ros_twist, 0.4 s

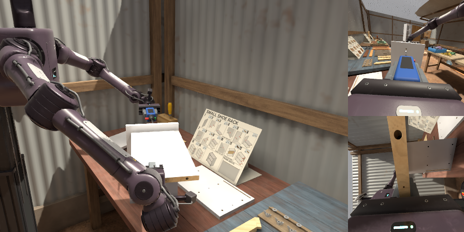R 452 -433 318, 8 100 1, 1 1 -100, 16. L 529 79 323, -8 -100 0, -100 8 1, 42. Base. Camera 346 -1115 711, 23 92 -31, 97 -24 1

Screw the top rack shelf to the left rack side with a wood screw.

right_twist: {linear: {x: 0.000, y: 0.000, z: 0.000}, angular: {x: 0.00, y: 0.00, z: 0.00}}
right_gripper: {position: 0.000}
left_twist: {linear: {x: -0.021, y: -0.004, z: 0.005}, angular: {x: -0.05, y: -0.01, z: -0.01}}
left_gripper: {position: 0.032}
cmd_vel: {linear: {x: 0.000, y: 0.000}, angular: {z: 0.000}}
